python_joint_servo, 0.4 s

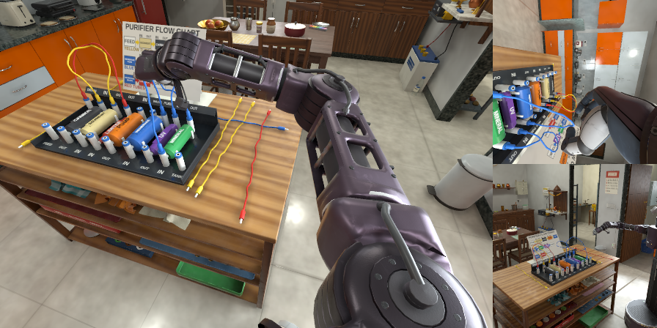R joints 89 51 -77 90 49 -48 -11, 673 -249 349, 63 -42 -66, 66 73 17, 16, tips 14 19 90, 14 59 91, 5 36 62, -8 34 55, -18 33 50. Torso joints 753. Base. Head -41 46. Camera 111 -58 616, 53 -45 -72, -65 -76 0
arm.servo_j([1.546, 0.892, -1.338, 1.566, 0.863, -0.845, -0.192])
arm.gripper.move(0.016)
arm.move_thumb(0.014, 0.019, 0.090)
arm.move_index(0.014, 0.059, 0.091)
arm.move_middle(0.005, 0.036, 0.062)
arm.move_ring(-0.008, 0.034, 0.055)
arm.move_little(-0.018, 0.033, 0.050)
torso.move(0.753)
base.move(0.000, 0.000, 0.000)
head.move(-0.712, 0.798)

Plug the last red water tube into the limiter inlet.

arm.servo_j([1.547, 0.889, -1.339, 1.564, 0.862, -0.846, -0.192])
base.move(-0.033, -0.033, 0.038)
